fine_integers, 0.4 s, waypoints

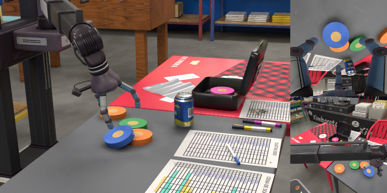R 664 -676 837, 21 26 -94, -7 97 25, 115, tips 0 -66 147, 57 33 146, -57 32 147. Camera 1248 -1955 1354, -34 89 -32, 94 35 -3
66387,-67625,83675,-577,29008,3813,11489,0,-6555,14665,5674,3291,14647,-5654,3247,14683

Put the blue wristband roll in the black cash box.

66366,-67673,76229,-566,29016,3804,11542,0,-6575,14661,5709,3308,14641,-5693,3258,14677
